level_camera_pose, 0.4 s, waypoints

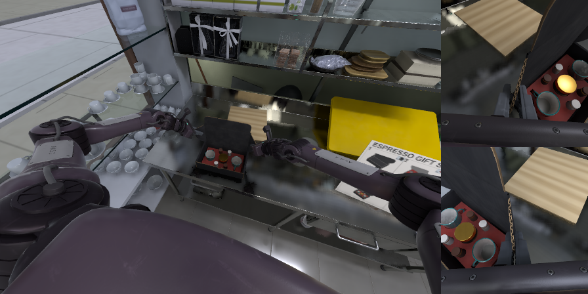R 174 612 482, -30 70 65, 90 -1 43, 3. L -118 611 579, 62 70 35, 49 1 -87, 12. Base. Head 23 52. Camera 1625, 0 79 61, 100 0 0
R544653370470570565590499543003 L471653395562570535549501413012 B500500500 E500500

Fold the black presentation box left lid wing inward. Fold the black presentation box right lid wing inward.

R540654368491565575599496515000 L472654390552564556571504430000 E499500
